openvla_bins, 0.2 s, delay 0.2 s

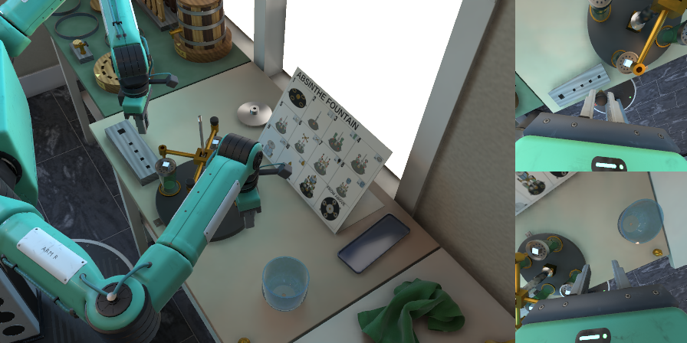R -25 98 1192, 5 64 77, 27 73 -62, 41. L -300 -121 1376, -1 65 76, -7 76 -65, 21. Base. Camera 1174, 1 -65 -76

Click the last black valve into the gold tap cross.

149 153 133 127 121 128 94 144 137 111 128 128 128 25 128 128 128
